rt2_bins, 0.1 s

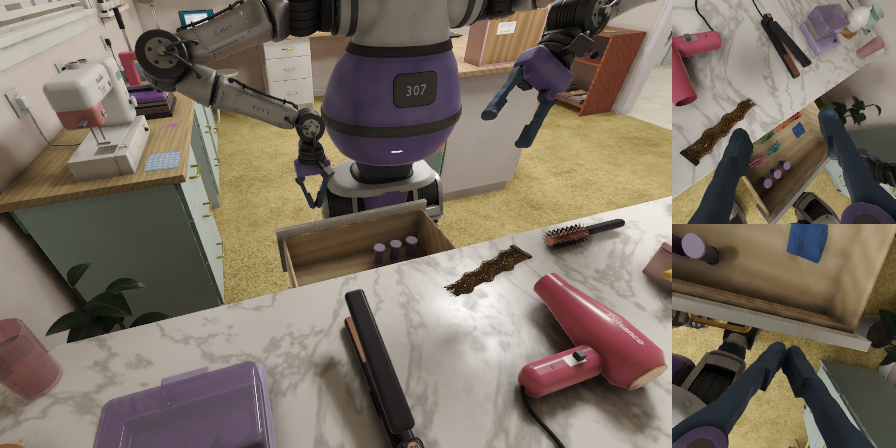R 222 -284 188, 11 -2 -99, 4 -100 2, 0. L 494 24 467, 34 -63 -70, -24 -77 58, 70. Camera 971 -383 694, -78 16 -61, 23 97 -3

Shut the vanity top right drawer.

0 124 128 113 129 123 129 255 128 128 128 128 128 128 76
